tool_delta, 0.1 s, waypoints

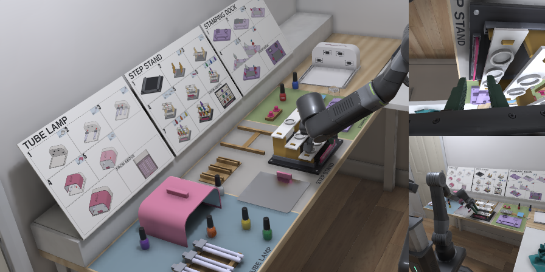R 258 980 1584, 24 81 54, -91 0 41, 32. Base. Camera 1063, -6 50 86, 99 12 0

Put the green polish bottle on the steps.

R522505480490500485500 B500500500
